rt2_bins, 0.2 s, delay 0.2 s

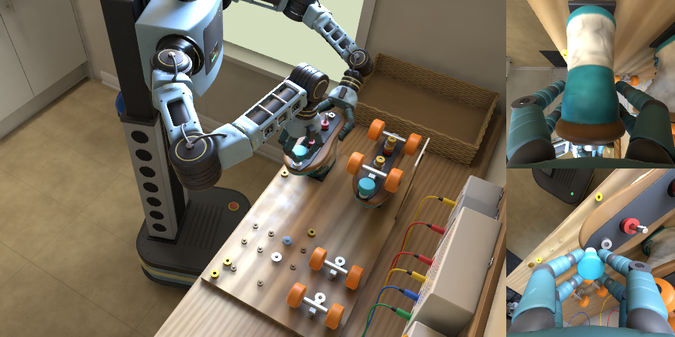R 395 -249 251, 0 0 -100, 86 51 0, 16, tips 19 -15 130, 19 17 131, -19 16 130, -19 -15 130. L 466 -52 155, -28 -77 -57, 94 -34 0, 66, tips 19 41 131, 19 -41 131, -19 -42 131, -19 42 131. Base. Camera 418 -1084 1118, -11 65 -75, 98 19 2

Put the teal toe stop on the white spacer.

0 128 128 127 128 128 128 253 128 128 128 128 128 128 128 128 128 128 128 128 128 128 128 128 128 128 137 128 128 128 128 128 128 128 128 128 128 128 128 128 128 128
